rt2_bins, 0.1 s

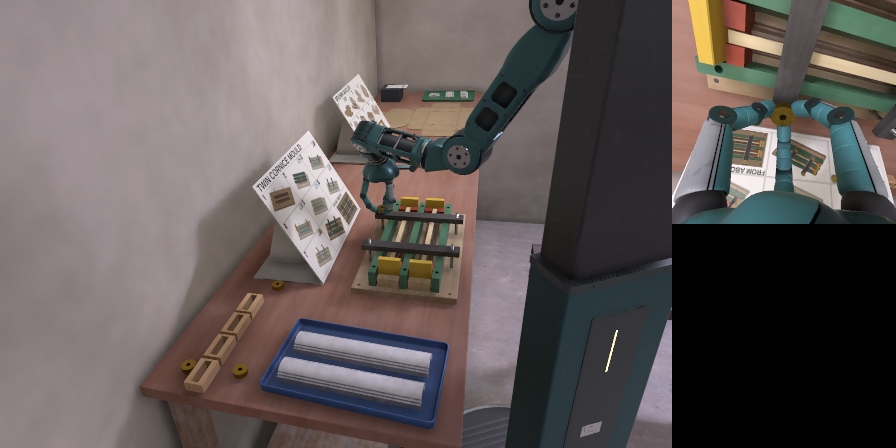R 457 226 89, 0 1 -100, -68 73 0, 22, tips 0 -20 151, 16 9 151, -16 9 151. Base. Camera -705 604 701, 86 -18 -47, -24 -97 -8

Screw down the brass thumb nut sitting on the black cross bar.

0 128 128 128 127 128 91 244 128 128 128 128 128 128 128 128 128 128 128 128
